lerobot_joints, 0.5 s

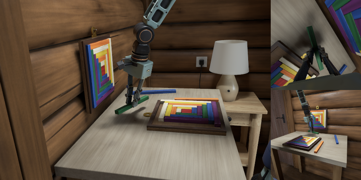R joints 12 53 11 94 -37 23 -40, 622 -72 70, 23 -12 -97, 88 -40 26, 20. Torso joints 443. Base. Camera 375 802 403, 24 -92 -30, -97 -24 -5
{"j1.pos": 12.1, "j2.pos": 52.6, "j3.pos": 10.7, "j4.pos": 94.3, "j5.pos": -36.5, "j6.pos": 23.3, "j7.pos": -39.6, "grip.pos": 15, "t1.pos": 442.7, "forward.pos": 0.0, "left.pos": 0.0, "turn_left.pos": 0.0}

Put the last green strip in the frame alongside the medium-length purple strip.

{"j1.pos": -3.7, "j2.pos": 48.0, "j3.pos": -2.4, "j4.pos": 104.5, "j5.pos": -31.6, "j6.pos": 21.9, "j7.pos": -13.7, "grip.pos": 9, "t1.pos": 442.7, "forward.pos": -0.1, "left.pos": -0.1, "turn_left.pos": 0.0}
